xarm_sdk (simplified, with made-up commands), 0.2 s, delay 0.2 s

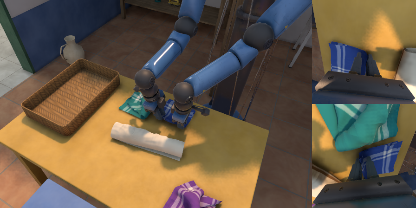R 489 -197 27, -18 24 -95, -98 -1 19, 19. L 487 -92 27, -19 0 -98, 98 1 -19, 19. Base. Camera 1102 100 810, -61 -32 -72, -48 88 2
right.set_servo_cartesian([489.3, -196.6, 27.3, 169.0, 13.7, -92.3])
right.set_gripper_position(168)
left.set_servo_cartesian([487.2, -91.8, 26.9, -168.8, 0.1, 90.4])
left.set_gripper_position(170)
base.move(0.0, 0.0, 0.0)

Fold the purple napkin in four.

right.set_servo_cartesian([503.1, -196.8, 48.0, 168.9, 13.7, -92.3])
left.set_servo_cartesian([501.2, -92.3, 47.0, -168.8, 0.1, 90.3])
base.move(0.0, 0.1, 0.0)
